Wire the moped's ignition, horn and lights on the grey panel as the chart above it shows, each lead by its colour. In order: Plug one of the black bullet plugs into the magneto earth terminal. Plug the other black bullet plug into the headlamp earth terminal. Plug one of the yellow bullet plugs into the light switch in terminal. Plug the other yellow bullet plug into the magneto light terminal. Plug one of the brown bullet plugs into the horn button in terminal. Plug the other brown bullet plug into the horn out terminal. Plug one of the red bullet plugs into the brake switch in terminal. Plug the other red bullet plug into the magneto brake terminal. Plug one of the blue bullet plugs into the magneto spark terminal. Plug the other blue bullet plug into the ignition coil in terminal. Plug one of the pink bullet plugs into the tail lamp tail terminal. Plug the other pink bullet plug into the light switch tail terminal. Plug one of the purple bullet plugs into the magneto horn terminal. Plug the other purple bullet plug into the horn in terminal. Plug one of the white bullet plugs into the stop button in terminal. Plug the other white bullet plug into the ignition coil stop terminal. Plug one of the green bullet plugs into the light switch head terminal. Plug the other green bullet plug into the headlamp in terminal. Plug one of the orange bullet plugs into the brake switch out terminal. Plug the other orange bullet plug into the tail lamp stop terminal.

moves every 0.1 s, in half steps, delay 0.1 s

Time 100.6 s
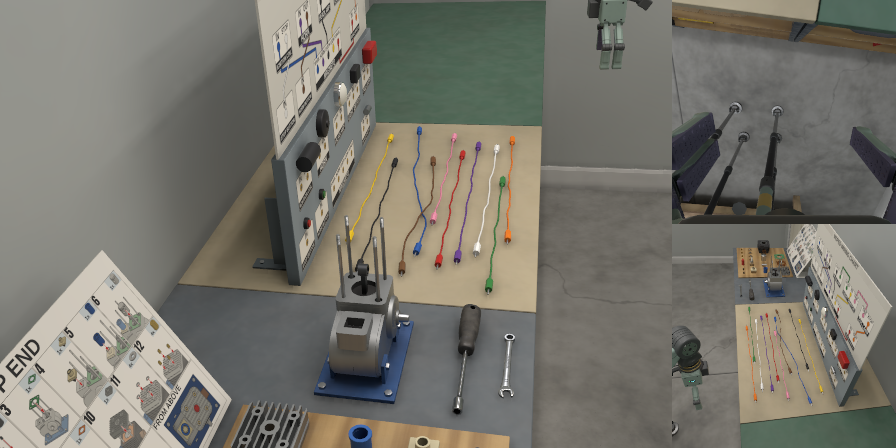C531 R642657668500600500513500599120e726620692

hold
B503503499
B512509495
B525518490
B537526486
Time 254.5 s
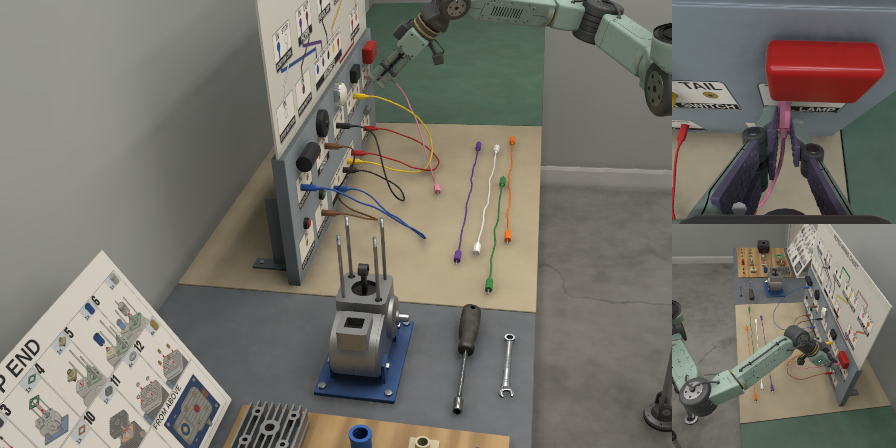C531 R513661680433572515521500598012e641640685

R480502503
R482502504
hold
hold
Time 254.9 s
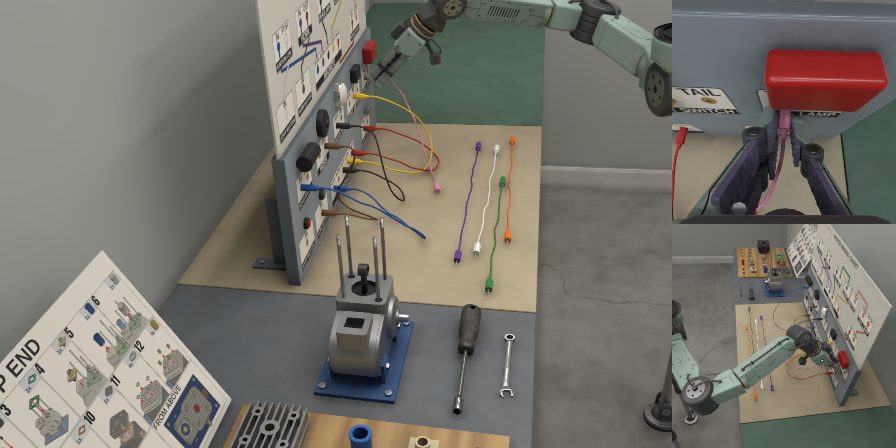C531 R512661681433573515521500598012e639640685

R496500500
R501500498
R503498499
hold
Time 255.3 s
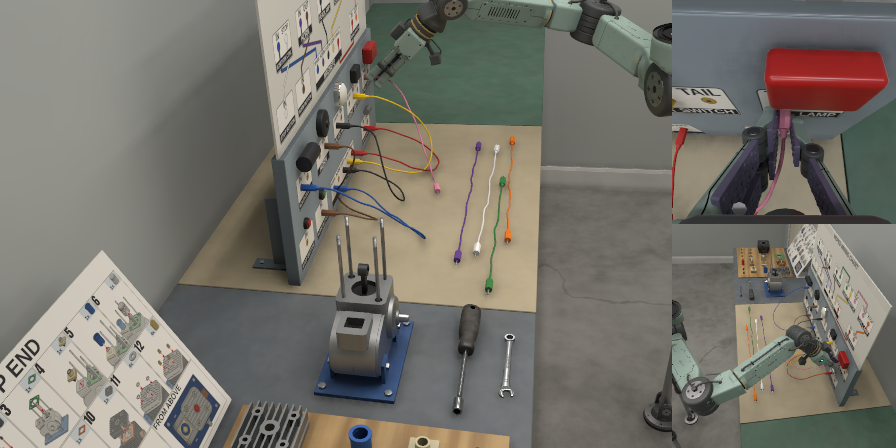C531 R512661681432572515521500598012e640640685

hold
R501498498500500500510
hold
hold
hold
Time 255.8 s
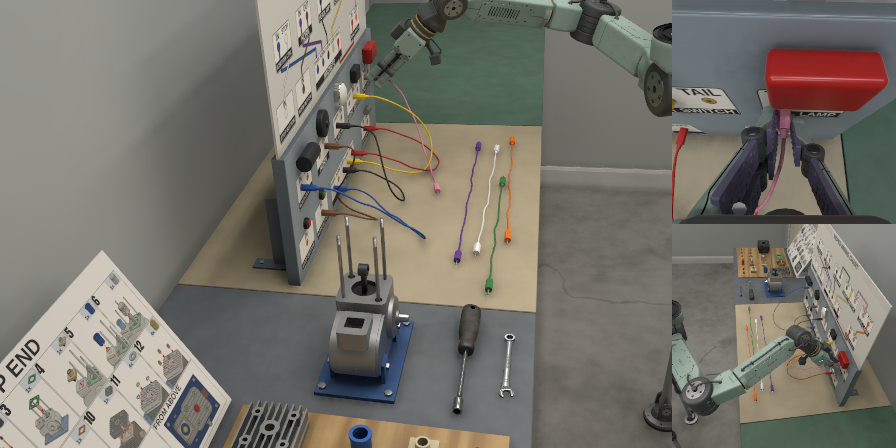C531 R512661680432572515521500598015e640640685

R502502501
hold
R504498500
R510496499e511494501
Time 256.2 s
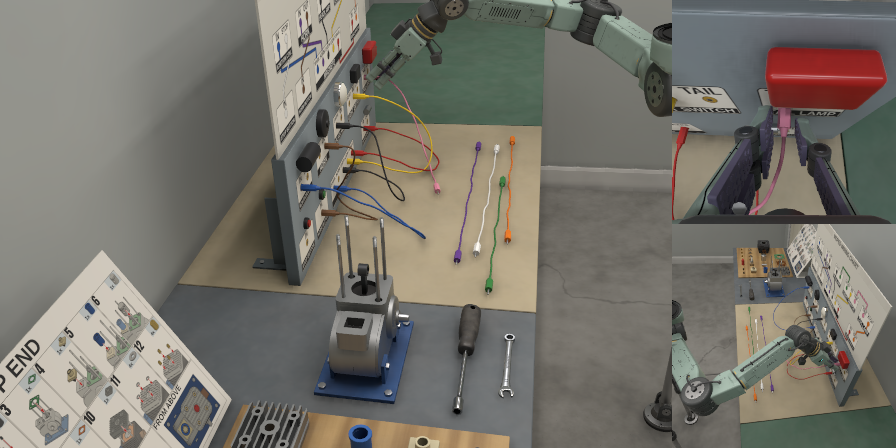C531 R513661681432572515521500598022e640640685

R524490493500498500500e521490503
R546482487498496499500e543490505
R569478483499492497500e556494506
R586480481498488495500e572498506
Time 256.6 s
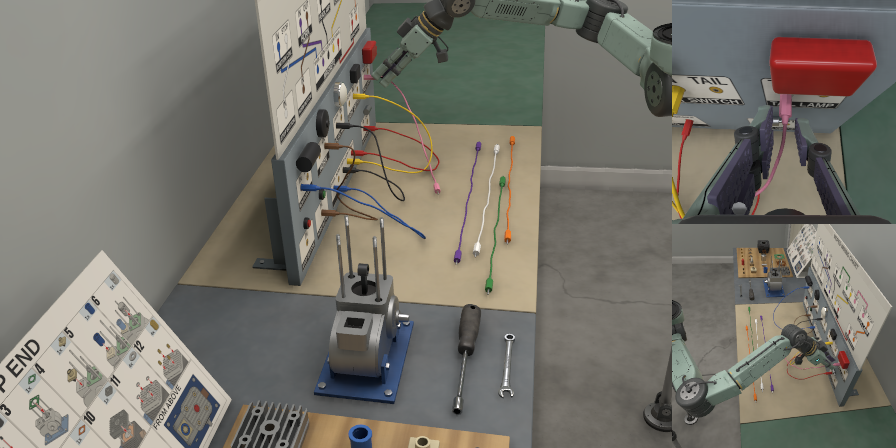C531 R518659679432572514520500598022e645639686

R598482476498482492512e580502503
R606484474499478490500e582506500
R610490462499468486500e573510497
R603498445500456479500e555508496
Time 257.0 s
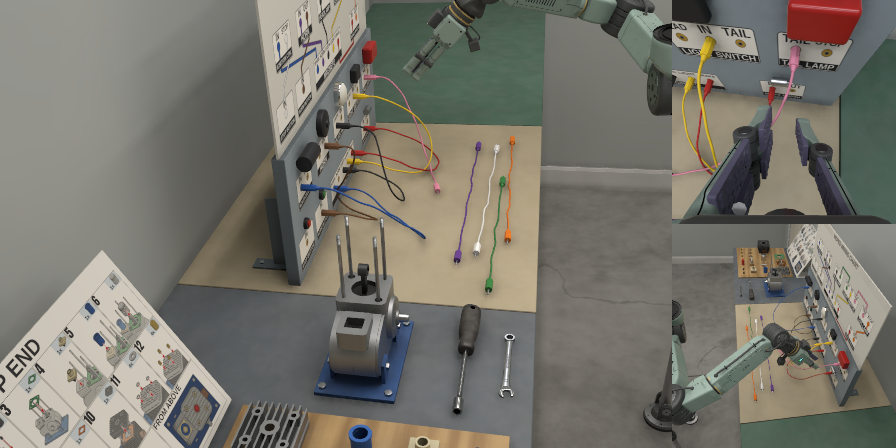C531 R537655675434575506509500600026e661639686

R576508428503444474500e519502499
R539520417504436472500e467494502
R507528408508432470500e426490505
R489530409511432472500e403482501
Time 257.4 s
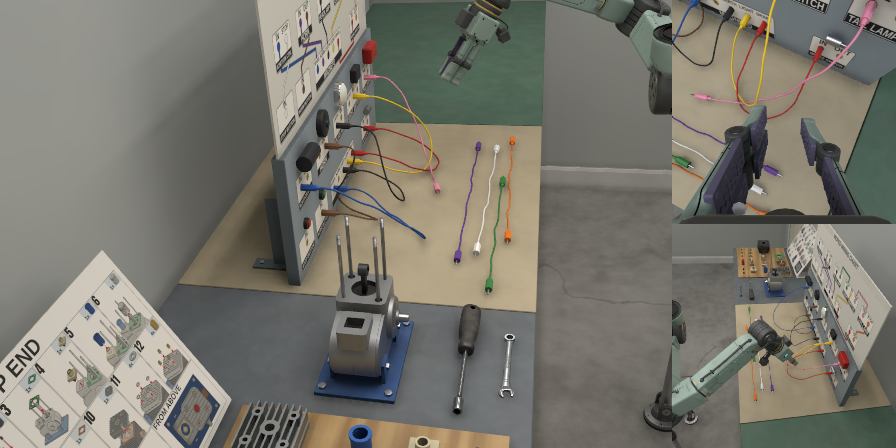C531 R553656661449585486473499596034e666640686

R483530406515432474500e393478496
R483532411518434476500e392474488
R483532411521434479500e393476482
R482530412521434482500e391476474
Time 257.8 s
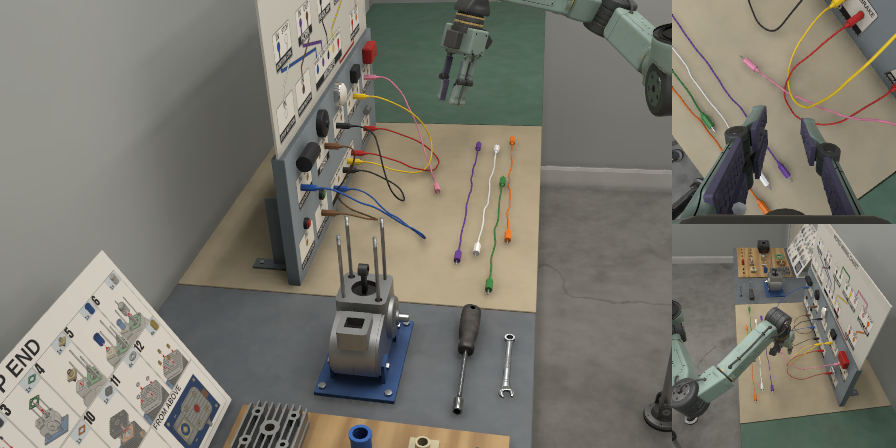C531 R550662642475594477431499573034e645636686

R481532414524434486500e395476467
R478534412526434487500e392476459
R474540415525438491500e396482452
R467544420523446495500
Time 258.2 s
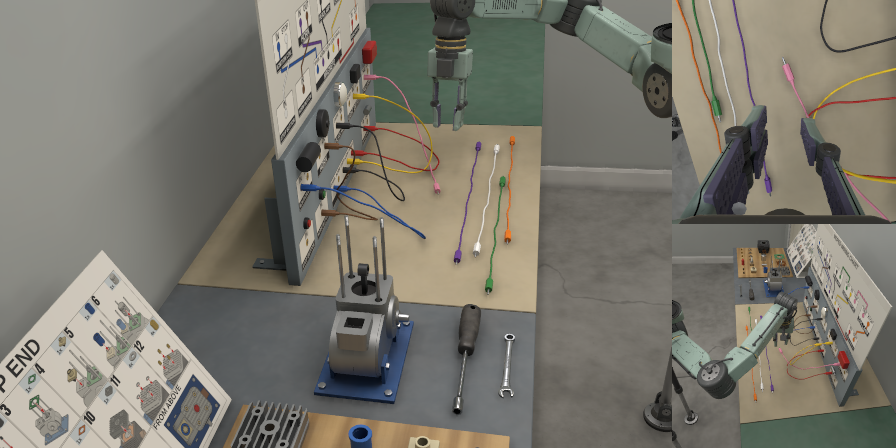C531 R546669624495599487406500533034e623631679

R465544435519458499500
R474530460512474500500
R486518481504488500500
R495506493502496501500
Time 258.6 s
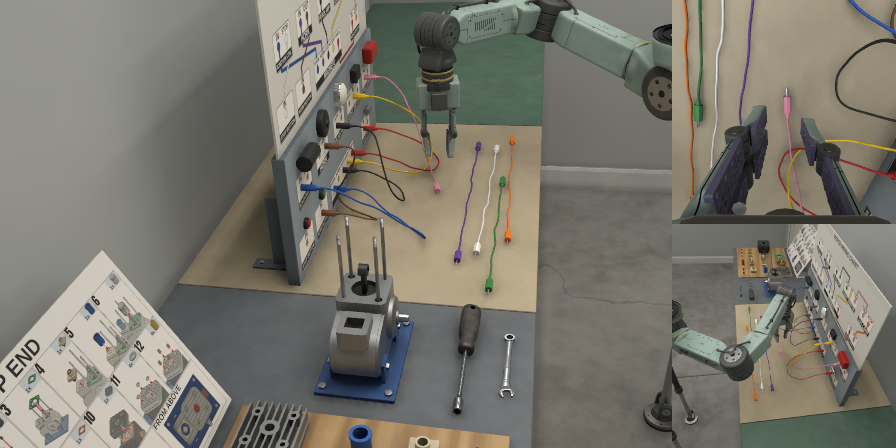C531 R540677611501600500400501502034e607630670

hold
hold
hold
R500510504499500502486
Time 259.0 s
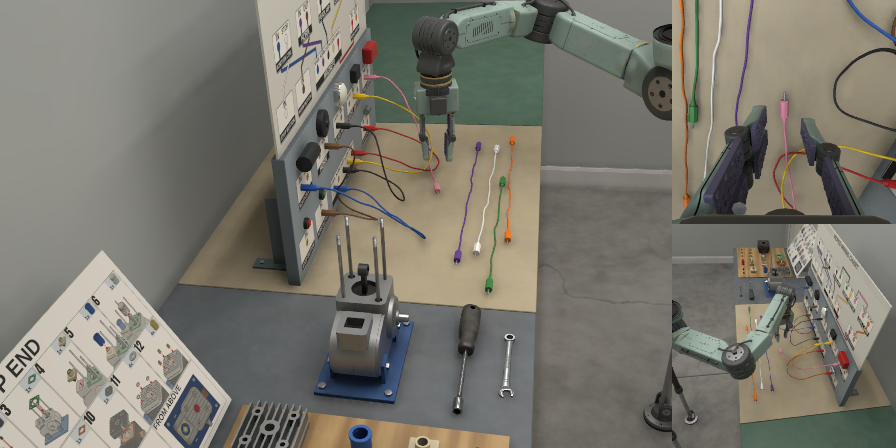C531 R539678610500600501400500501034e605630669

R500524512
R499546522e513522514
R500564530e515528515
R502572526e515536515
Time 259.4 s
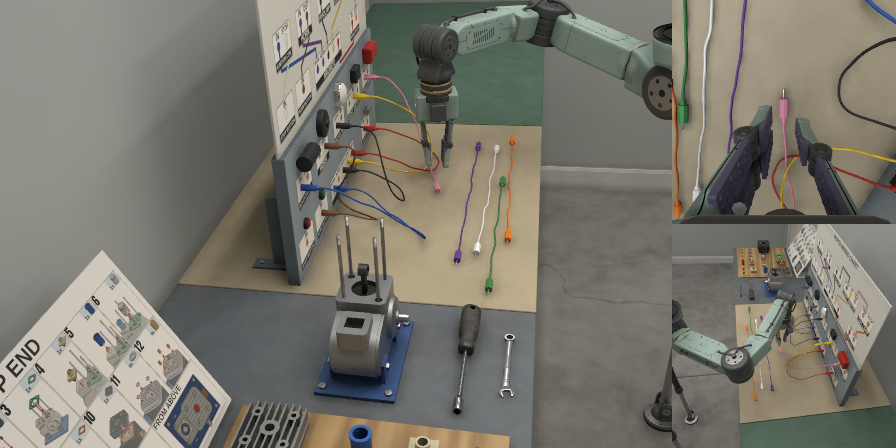C531 R539685613500600500400500500020e607633671

R501568519498500499500e509536509
R500552509
R500538504
R500520500
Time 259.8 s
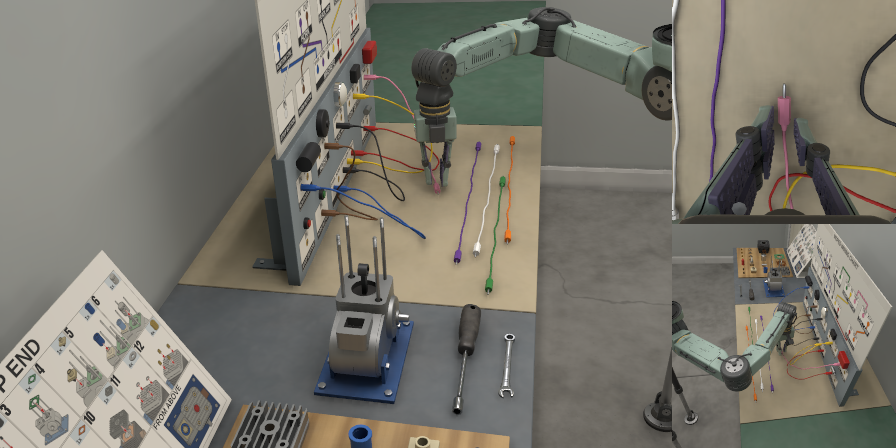C531 R539697617500600500400500500020e609640673

R500510500
hold
hold
R500498500500500500480
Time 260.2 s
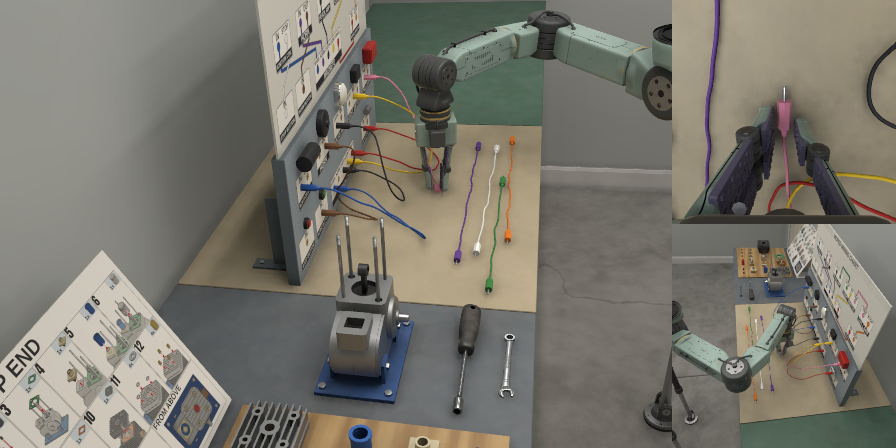C531 R539699617500600500400500500020e609642674

hold
hold
hold
hold
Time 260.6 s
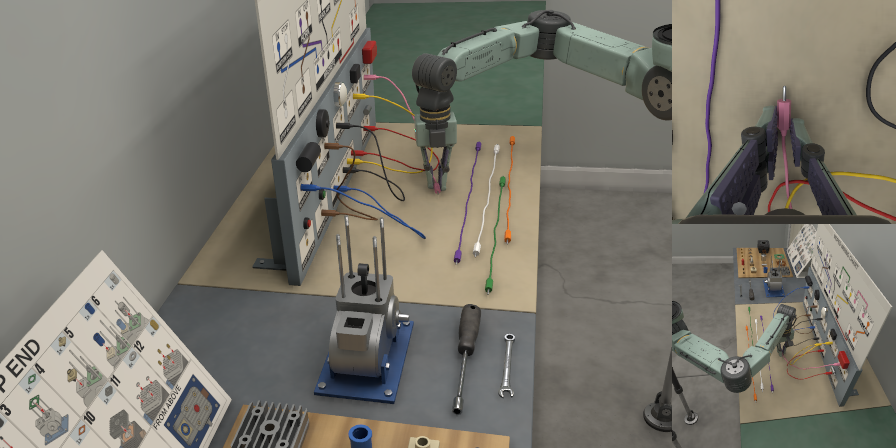C531 R539699617500600500400500500012e609642674

hold
hold
hold
R500494500
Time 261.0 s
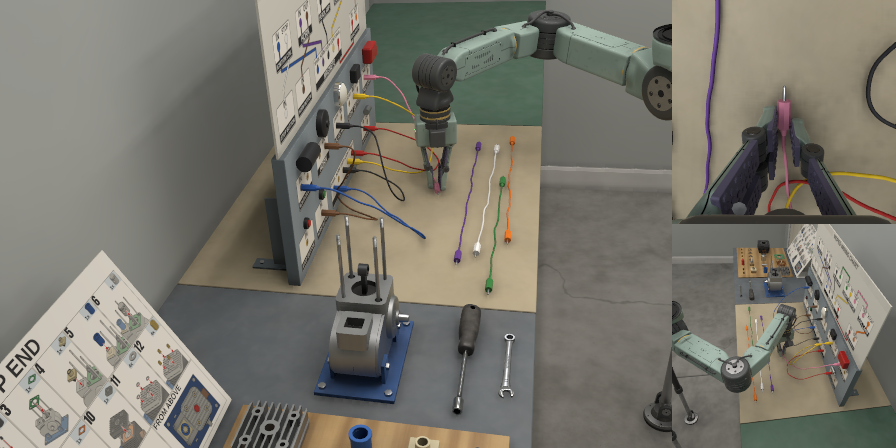C531 R539699617500600500400500500012e609642674

R503482499
R516460495499504502500
R531442494497512501500e522468510
R545430505491530500500
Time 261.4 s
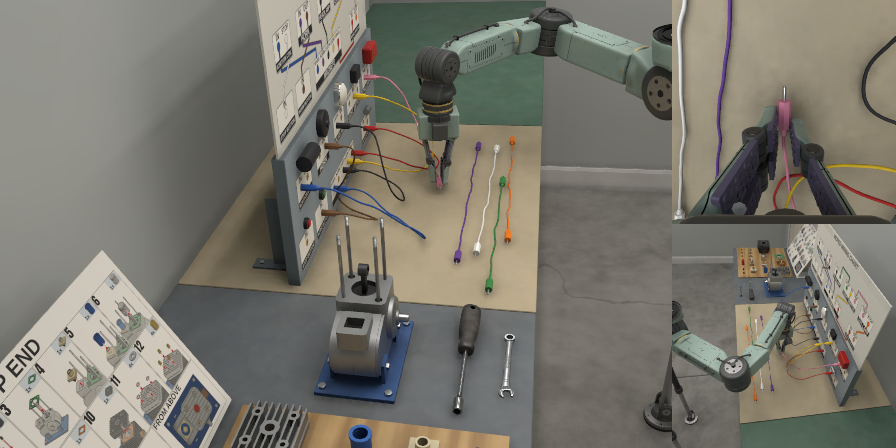C531 R541694616499600499400499502012e610640674

R550426516484548500500
R543440530479560505500
R530456542478564506500e585498533
R522466551479568509500
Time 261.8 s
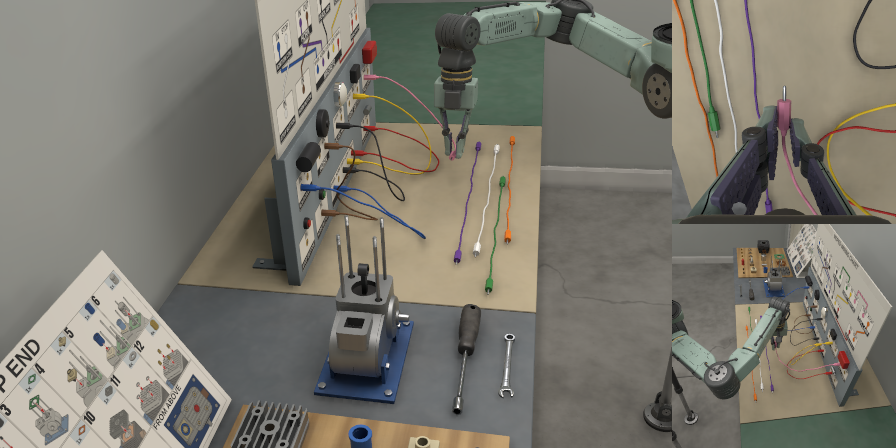C531 R550680620495599489407499536012e622636679

R519468552481566510500
R518466551483568514500
R518466551484568516500e592504516
R518468551488568518500e594494511
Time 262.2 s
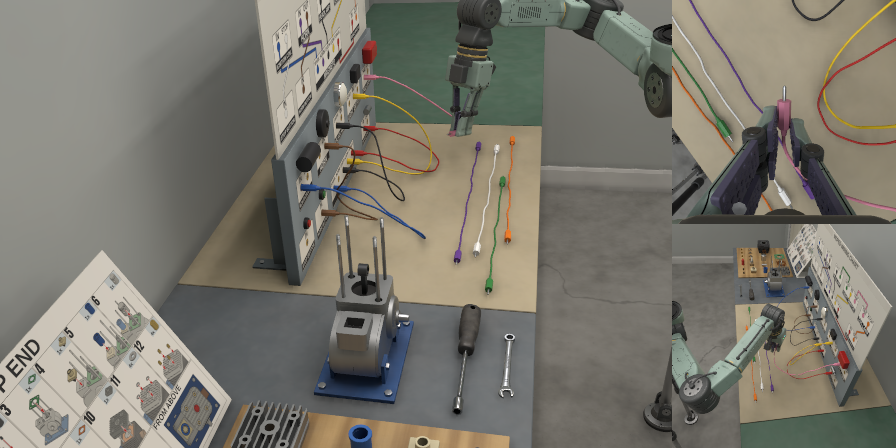C531 R554672632476596483439499580012e645637686

R517468553489566519500e588494505
R517468555491568520500e589492501
R509468553493564521500
R480472557496564520500
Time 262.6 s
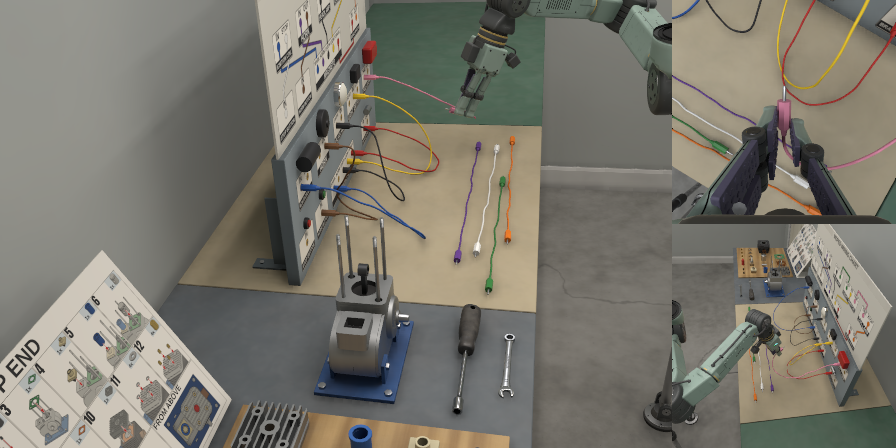C531 R558667642459591491477500597012e659636686

R445478559499558518500
R414492548500542512500e446472498
R398500535502526508500e426478498
R399506526502514505500e422486496
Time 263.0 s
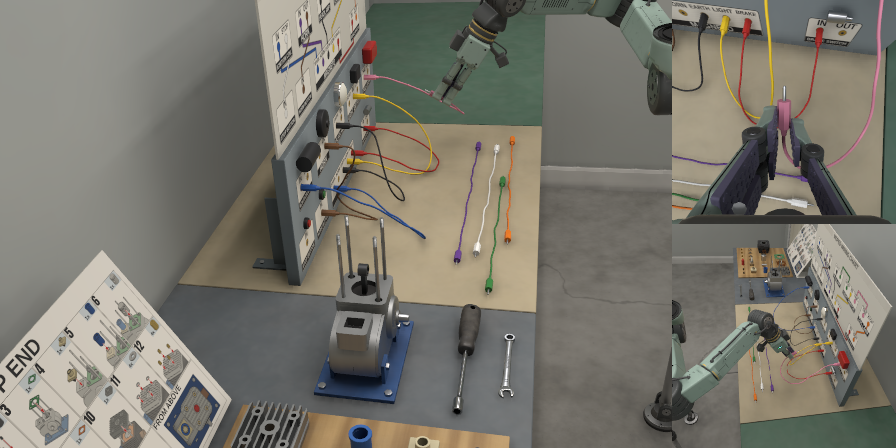C531 R545663652449586506512500599012e659632686

R402506524502510505500
R412506522502508505500
R419506519503508504500
R430506516503506504500e442500489
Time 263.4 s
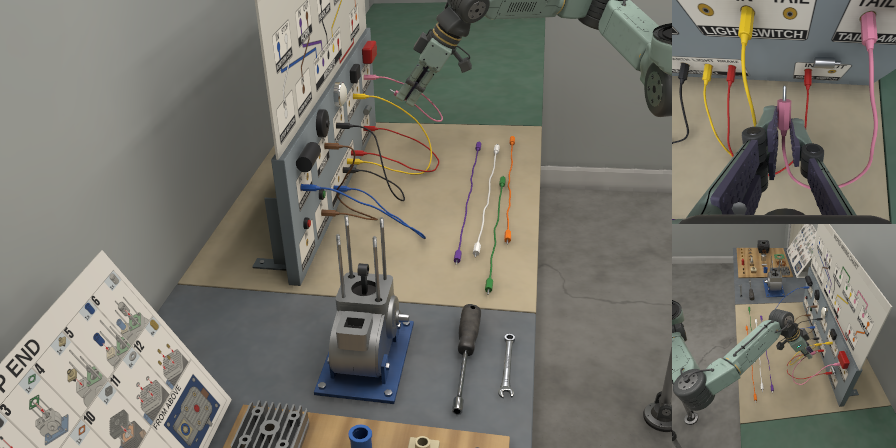C531 R525664658447584511521500598012e640631684

R436504513501506503500e448496487
R454504509
R472502505502502501500
R487502502
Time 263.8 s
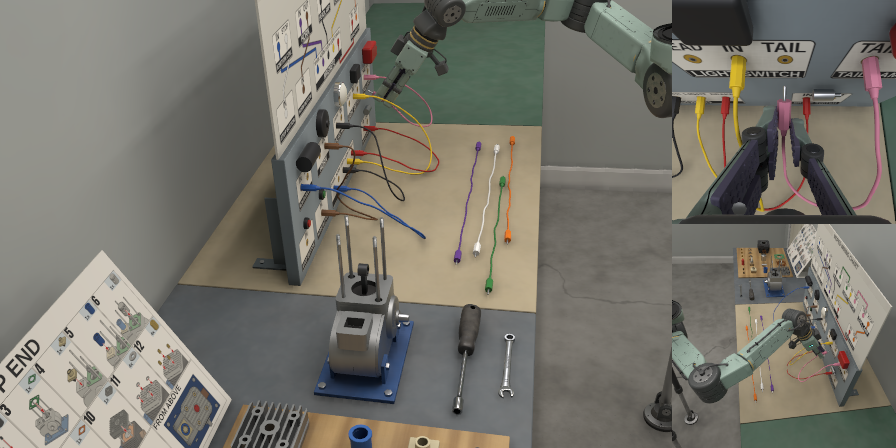C531 R515665660446583513524500597012e632630682

hold
hold
R500500500
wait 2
R495498502
R486496504
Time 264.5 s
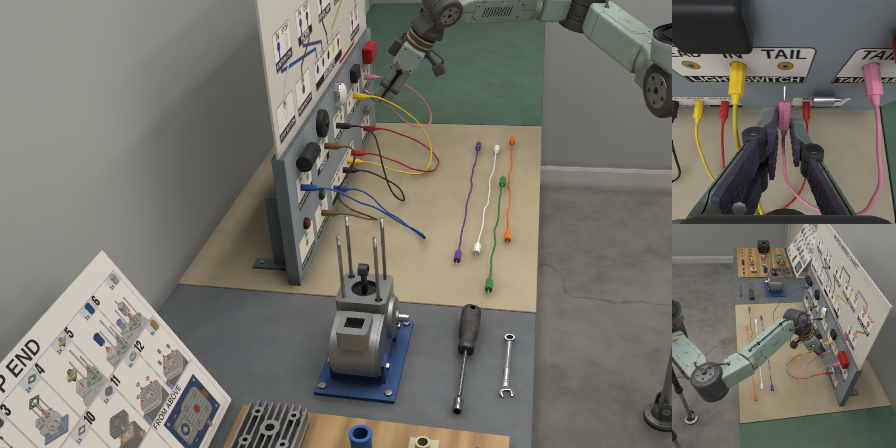C531 R514665660446583514524499597012e631630682

R484496505
R484498505
R484498505
R484498505
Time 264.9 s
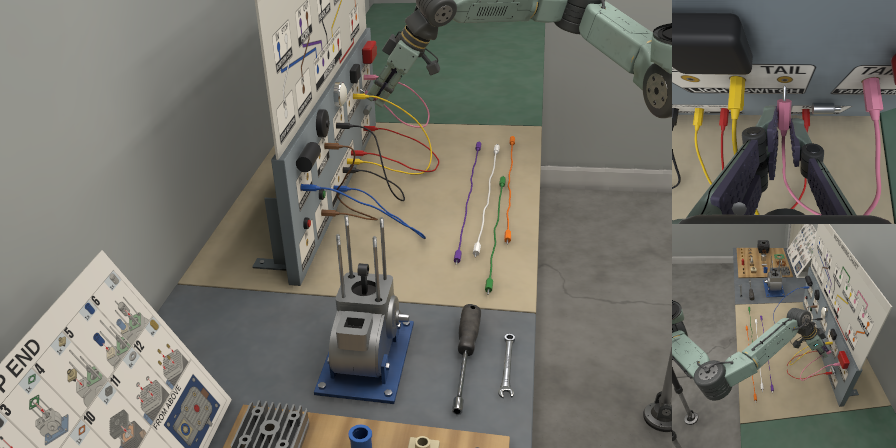C531 R511665661446583514524499597012e629630681

R487500502
R492500502499500502500
R495496502500500504500
R495494502502500505500
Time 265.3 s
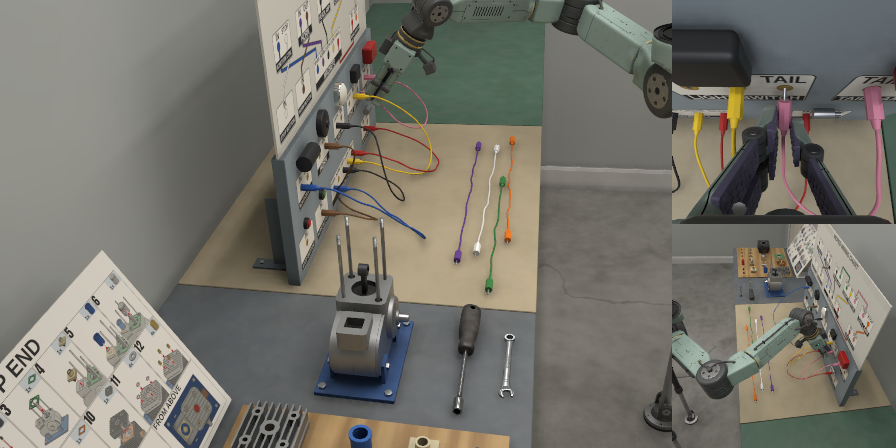C531 R509665661446583513524500597012e627631680

R499490502501500510500
R502484501503498515500e523500508
R502478501504498518500e529500509
R502476501505498519500e529502509
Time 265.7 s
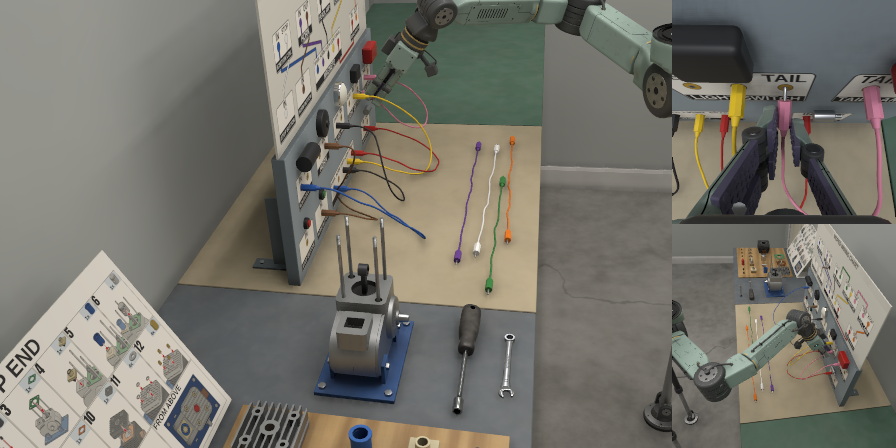C531 R510664661441580514523500597012e629631681

R497478501504498518500
R495482502502498517500
hold
hold
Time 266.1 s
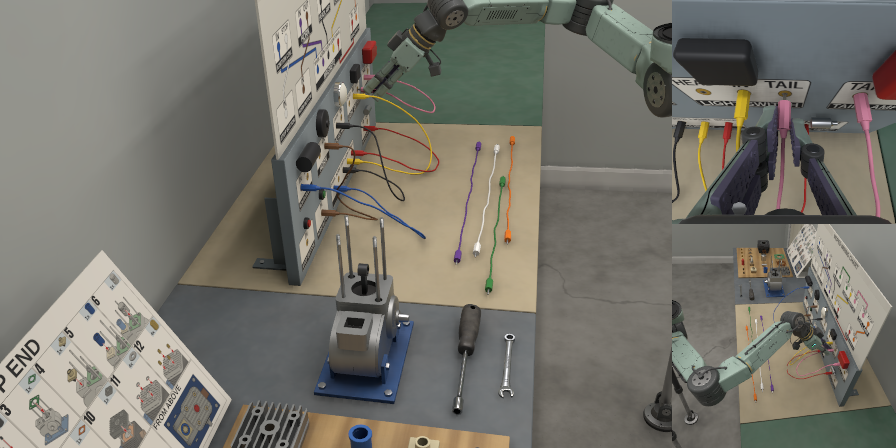C531 R510661661434573515522500598012e634632683

hold
hold
R495496502
R489498503
R484498505
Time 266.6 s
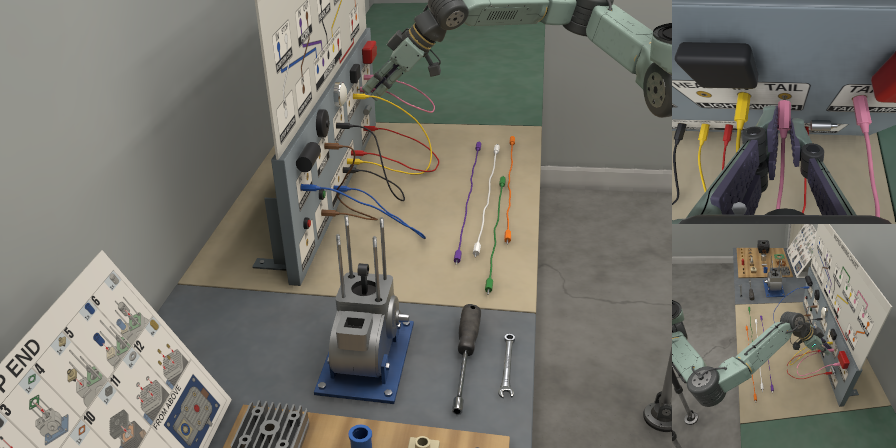C531 R509661662433573514522500598012e634633683

R482500504
R479500505503500504500
R479502505
R484500505
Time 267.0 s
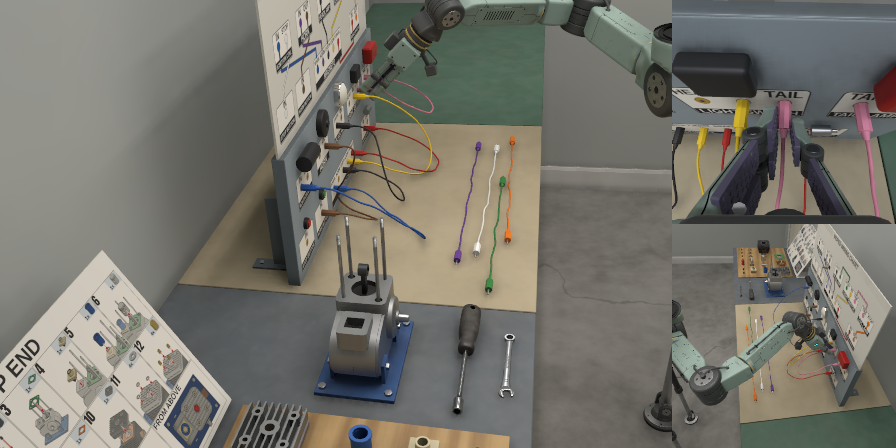C531 R508661662433573515522500598012e632633683

hold
hold
R482502504
R481502505
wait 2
R492500502
R500498500
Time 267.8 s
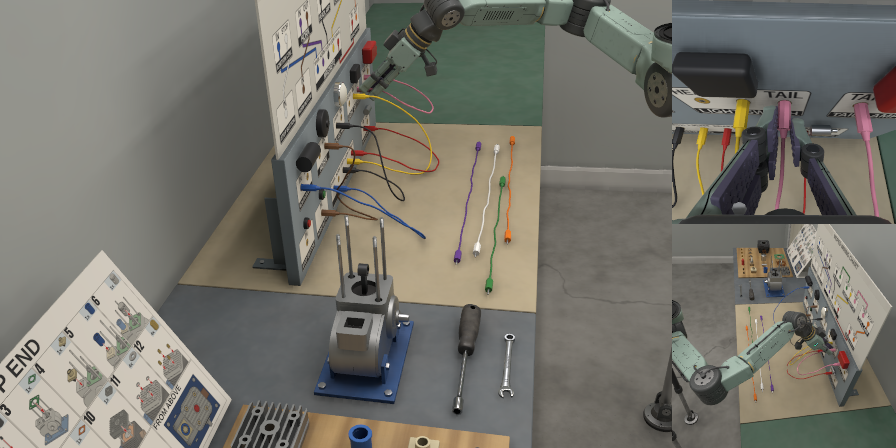C531 R508661662434573515522500598012e632633682

R503498499
hold
hold
R501498498500500500510
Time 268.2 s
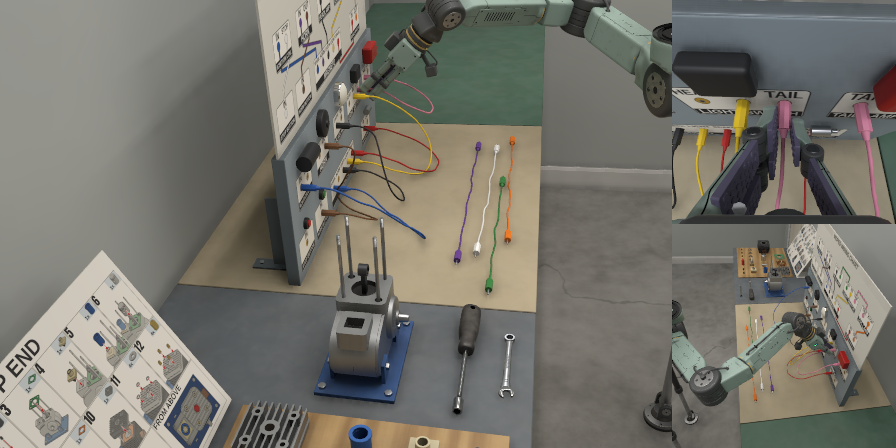C531 R508661662432572515522500598012e633634683

hold
hold
hold
R502500501
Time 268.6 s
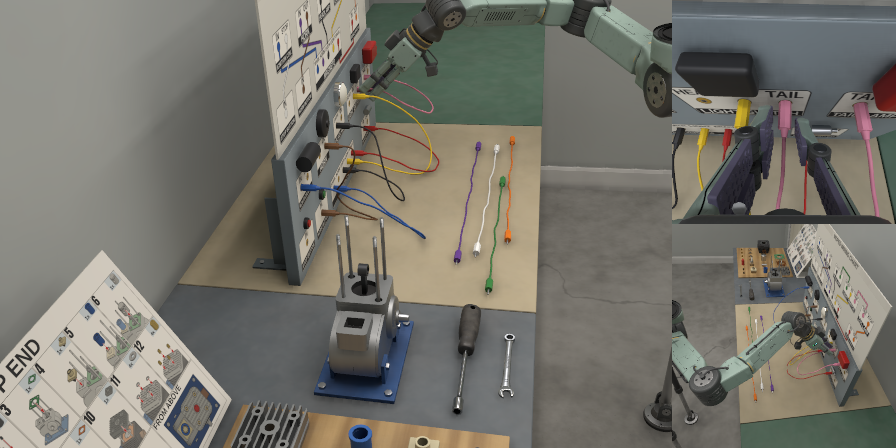C531 R508660662433572515522500598022e633633683

R507498499e511492501
R515494497
R532486492
R550478489498504499500
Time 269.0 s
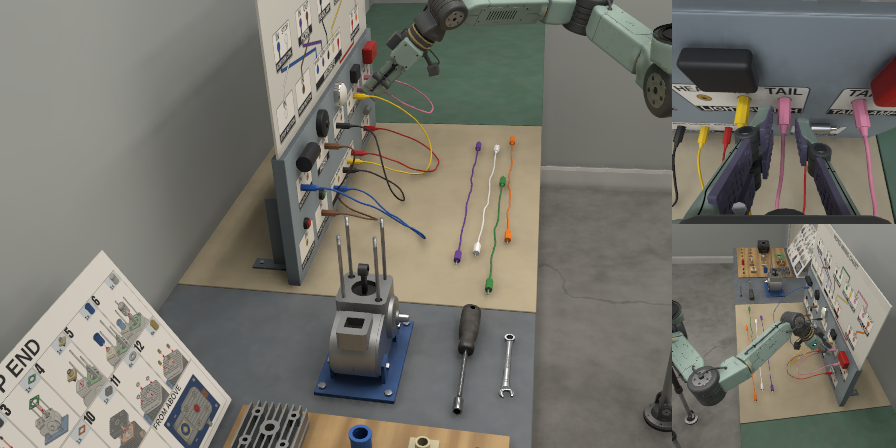C531 R509660662432572515522500598022e634632683

R570476484497512494500e544470504
R586478481497520489512
R597484481495534484500
R601496483491544479522e524448490
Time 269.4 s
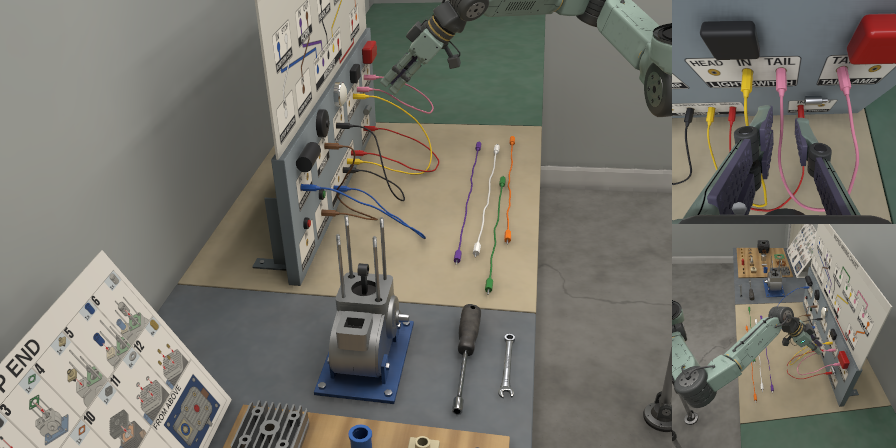C531 R525655658437575521531500595024e644625683

R590514486488554477500e504446484
R572530494484560475500e484458484
R556544499480562475500e471474486
R544548504479562477500
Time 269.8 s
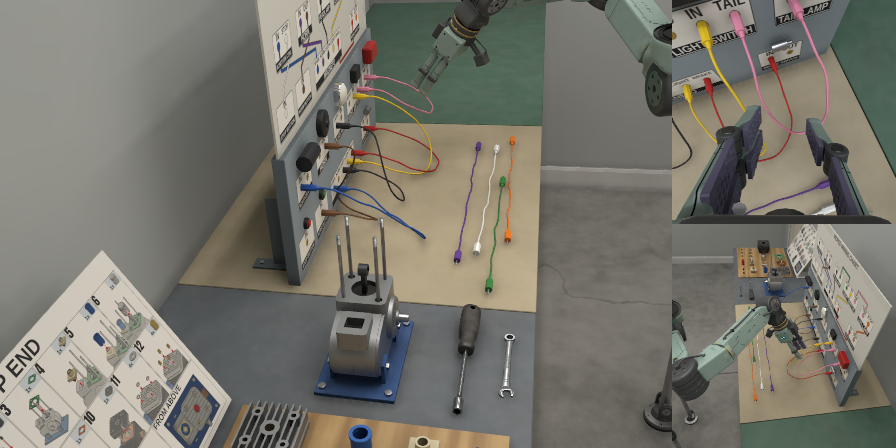C531 R541657656457585532561501579044e645618681

R539550503478562478500
R539548503476562482500
R540550502474562485500e491516504
R538548501472560489500e505518507
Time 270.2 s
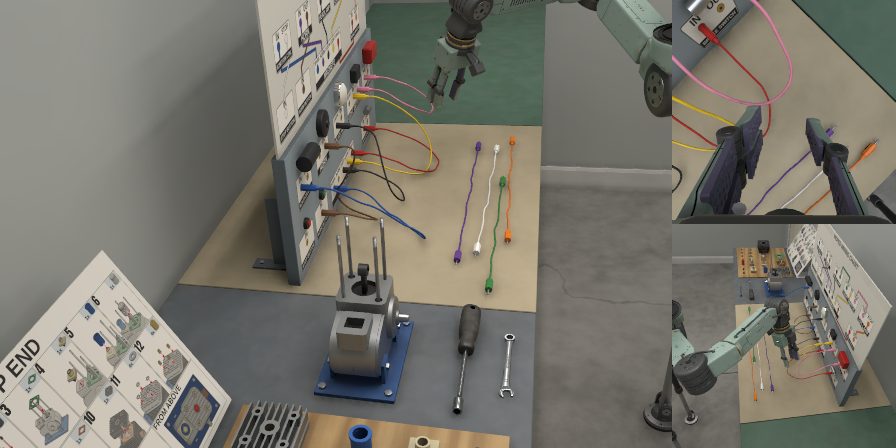C531 R550667656484594530589500545044e639618680

R540550502470562492500
R544550504471560495500
R553550504473556499500
R556548501476550503500
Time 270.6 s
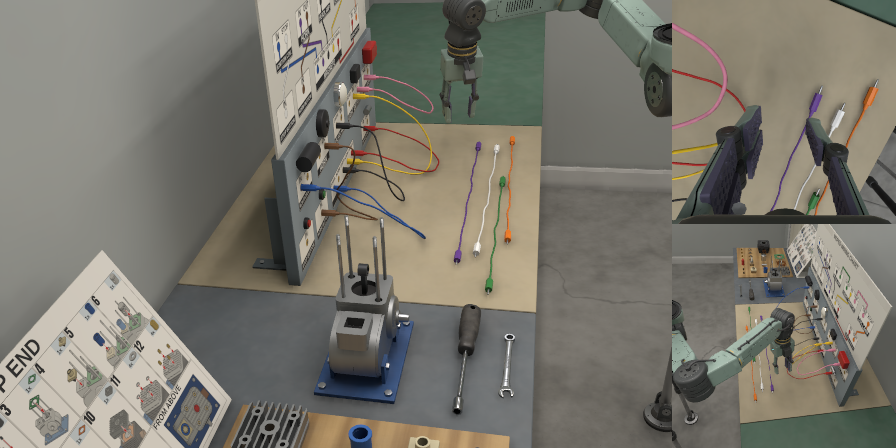C531 R558678657499599513600500504044e642624683

R545534502483534502500
R530522503490520501500e538514505
R513508501
R506502501498502499500
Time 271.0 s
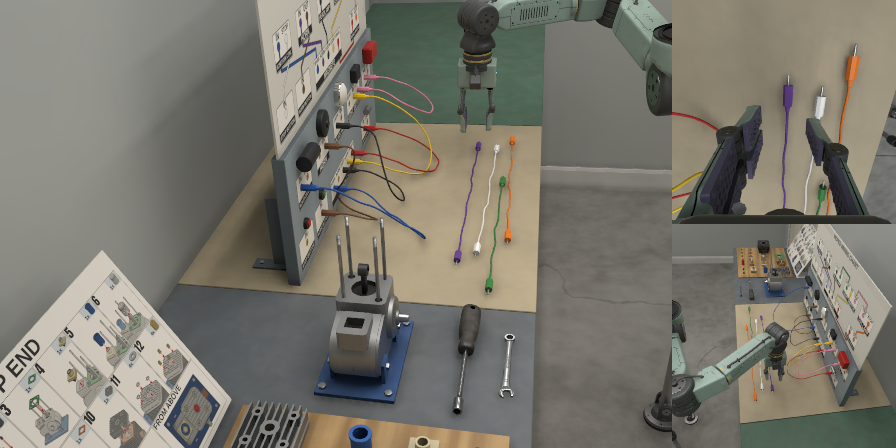C531 R568685657500600500597500477044e654630685

hold
R500500500500500500500
hold
hold
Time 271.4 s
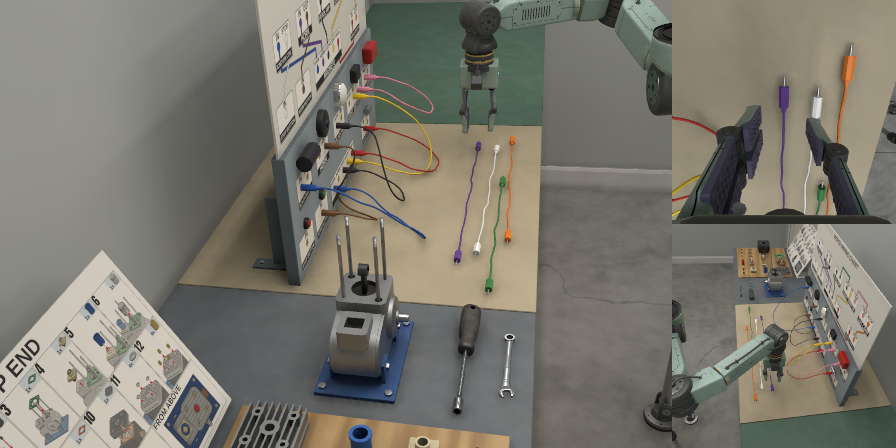C531 R568685657500600500597500476044e654631685

R500512500500500500476
R500526500
R500544500
R500554500
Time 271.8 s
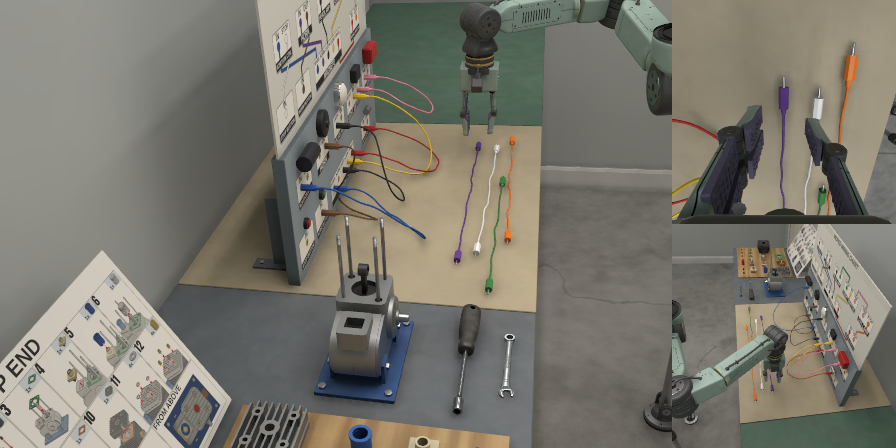C531 R568688657500600500597500476040e654632686

R500552500
R500540500
R500522500
R500510500
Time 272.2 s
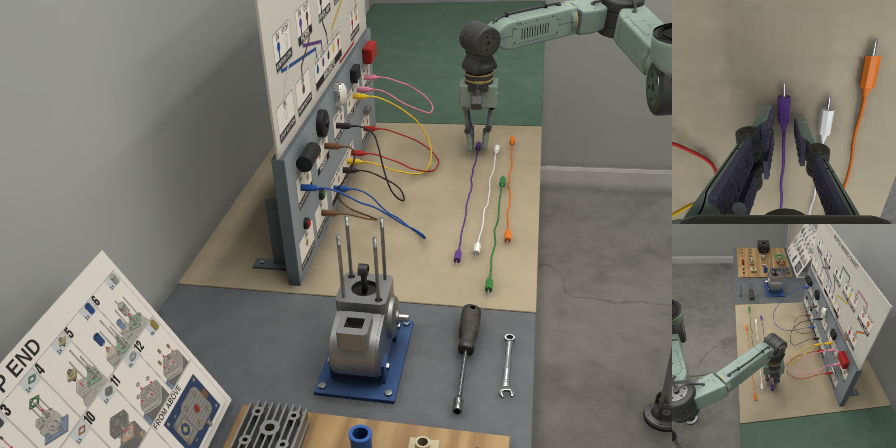C531 R568699657500600500597500476020e654638686

R500502500
hold
R500500500500500500480
hold
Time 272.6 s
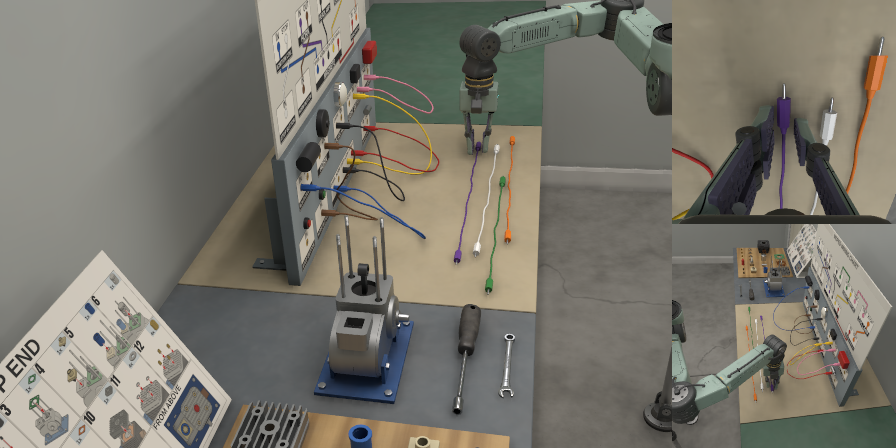C531 R568699657500600500597500476020e654638686

hold
hold
hold
hold
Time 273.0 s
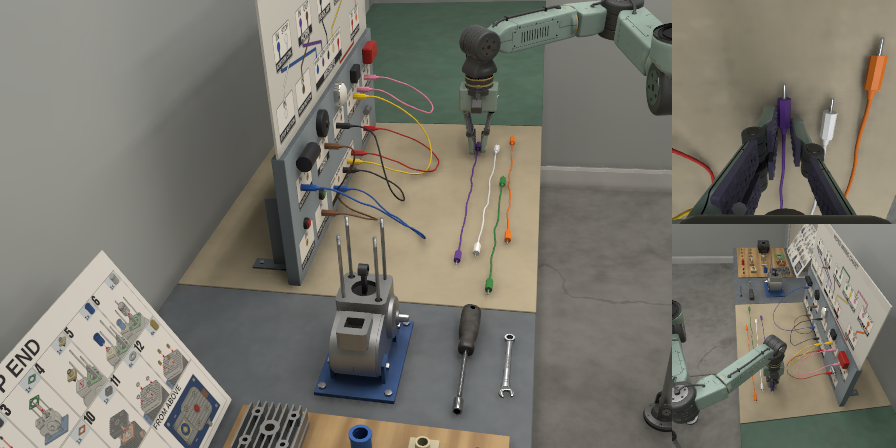C531 R568699657500600500597500476012e654638686

hold
hold
hold
hold
R500492500e496490498
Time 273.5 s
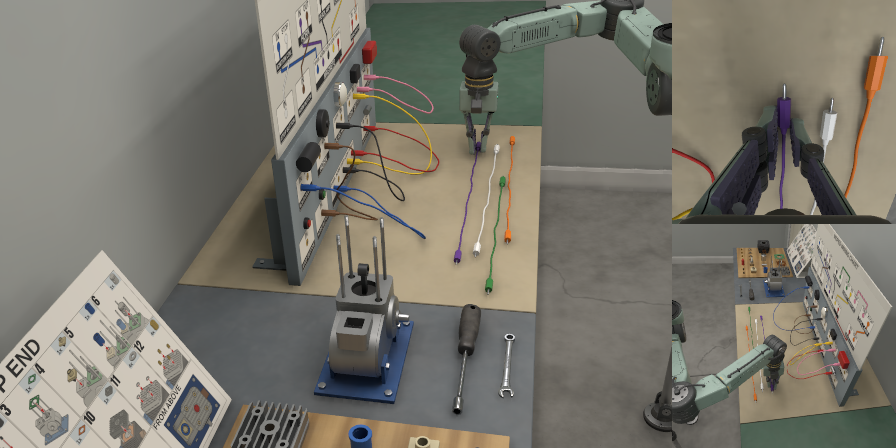C531 R568699657500600500597500476012e654638686

R501482498e499482497
R498460495503496499500
R497442489503492499500
R495424484505488498500
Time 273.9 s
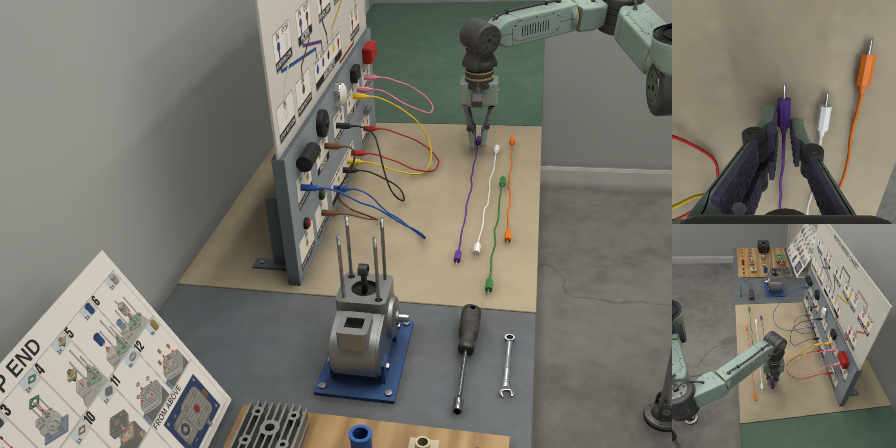C531 R568694656500600501598500478012e654635686

R495412479505486498500
R494404474505482498500e478442486
R491400467508476498500
R485412448514464499500
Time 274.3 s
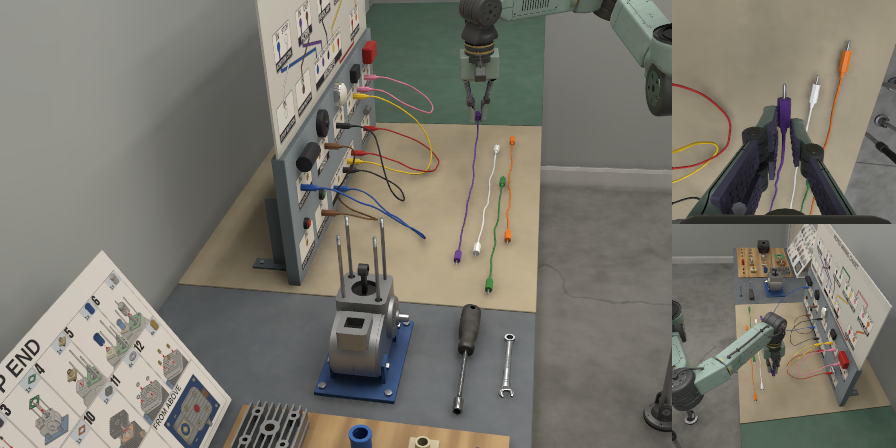C531 R567672651500600506600500492012e649622683

R477436426518452501500
R469474407521440503500e427466475
R466514404522436505500e425478475
R465538403523434508500
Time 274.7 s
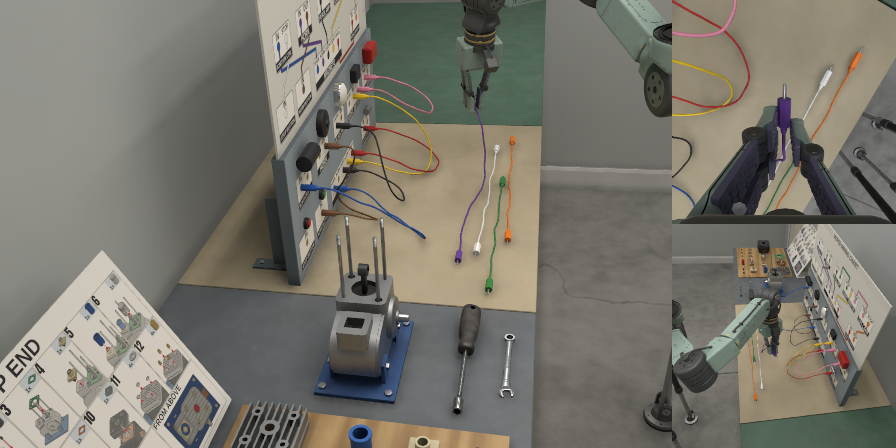C531 R562665636495598518597500525012e639616679

R464544400523434513500
R463546397519436515500
R462544399516436516500e428504469
R456548398515434518500e429508468
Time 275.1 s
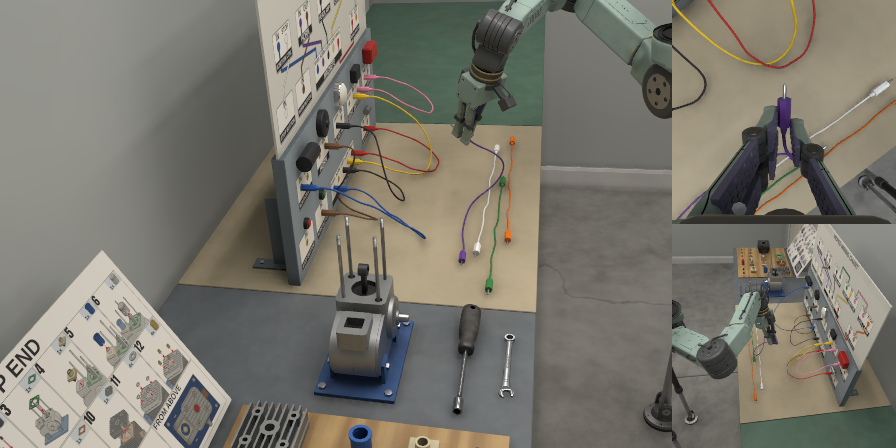C531 R554674615476593527575500566012e622615674

R448546407514436519500e435516469
R424548431510444519500e445530476
R401544459505454516500e458538486
R392536493501470510500e472536493
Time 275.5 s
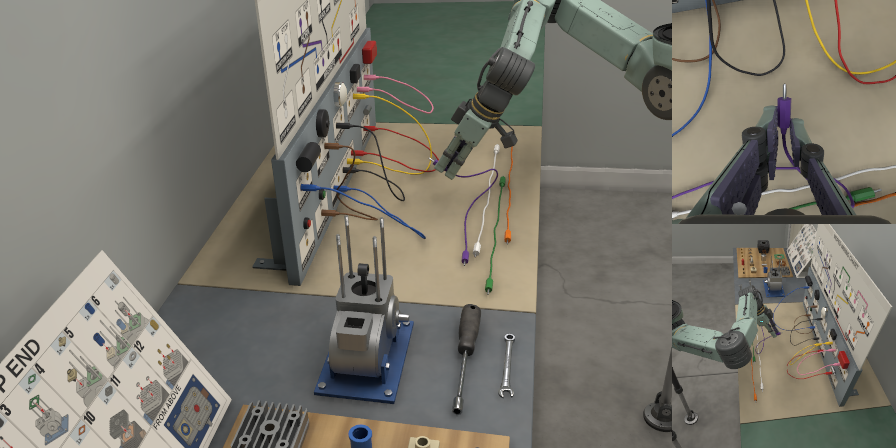C531 R541683599455586522542499591012e608618667

R395530513501482507500e476532494
R401524525500492504500e481528497
R410522526500494504500e481528494
R417518525500494504500e482526492
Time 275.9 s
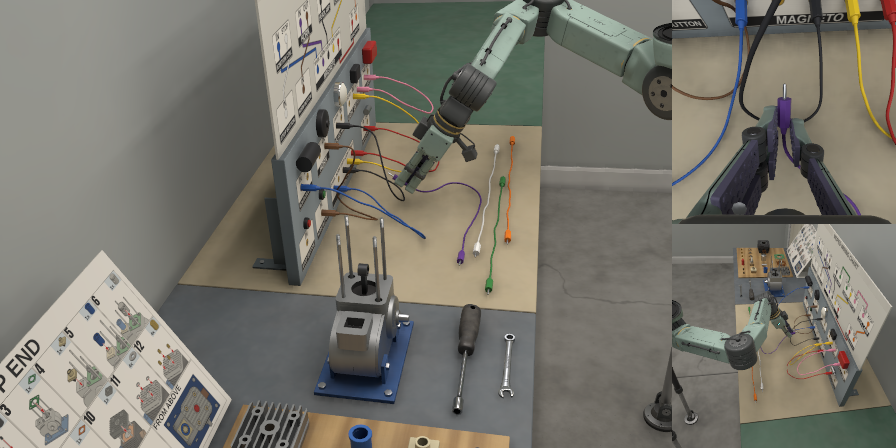C531 R521689600449585516530499596012e602624665

R424518522500494504500e483524493
R428516522500496504500e482520490
R439514519501496503500
R456510514
